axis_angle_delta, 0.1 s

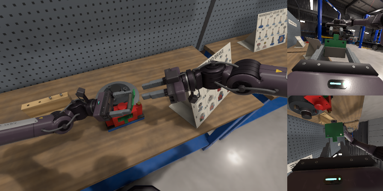R 429 -8 315, 0 94 -34, -100 0 0, 34. L 431 57 253, 0 -97 25, -100 0 0, 73. Base. Head 0 50. Camera 132 0 654, 64 0 -77, 0 -100 0

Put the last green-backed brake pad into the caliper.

right position: 0.0 0.5 -0.2
left position: 0.0 0.0 0.1; rotation: -0.99 -0.04 0.11 0.1; gripper: 6.4
base: 0.0 0.0 0.0
